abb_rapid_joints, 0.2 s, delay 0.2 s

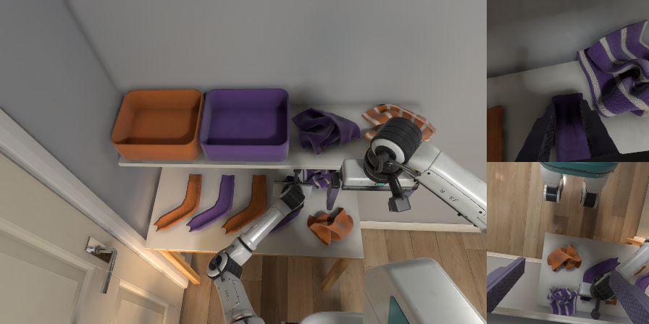R joints 155 -2 -121 61 -20 103 -128, 372 13 1205, 0 0 -100, 0 100 0, 128. L joints 48 25 -51 89 -154 76 42, 645 147 779, 61 -4 -79, -6 -100 0, 36. Torso joints 279. Base. Camera 56 202 1923, 51 11 -86, 6 -99 -8
T_ROB_R: MoveAbsJ [155.1,-2.4,-121.1,61.1,-20.4,102.6,-127.9], vmax, fine, tool0;
T_ROB_R: g_MoveTo 128.0;
T_ROB_L: MoveAbsJ [48.2,24.9,-50.7,89.5,-154.0,76.0,42.3], vmax, fine, tool0;
T_ROB_L: g_MoveTo 36.5;
Set_torso [279.0];
Set_base [0.0,0.0,0.0];

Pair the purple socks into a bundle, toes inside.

T_ROB_L: g_MoveTo 30.5;
Set_base [-0.1,0.0,0.0];
